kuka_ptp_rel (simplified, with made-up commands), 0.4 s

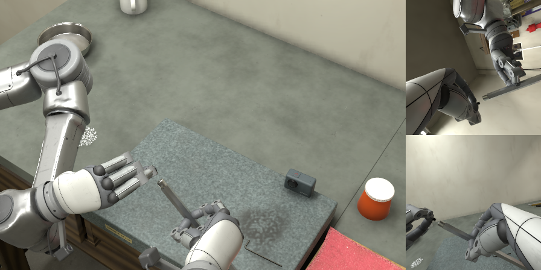R joints 65 55 -21 99 107 -64 39, 662 -121 286, -26 76 -59, 86 46 21, 0, tips 18 41 123, 19 62 124, 7 49 67, -11 46 60. L joints 100 29 -84 115 -16 -108 49, 610 -64 358, 91 42 0, -28 60 -75, 0, tips 19 -44 122, 20 -59 124, 7 -48 70, -11 -45 63. Torso joints 632. Camera 565 -689 1092, 14 67 -73, 98 -18 2

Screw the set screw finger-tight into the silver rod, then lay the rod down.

R: PTP_REL {A1 0.21, A2 -0.19, A3 -0.23, A4 0.16, A5 -0.31, A6 0.18, A7 0.38}
L: PTP_REL {A1 -0.07, A2 0.14, A3 0.01, A4 0.17, A5 -0.04, A6 -0.02, A7 -0.01}
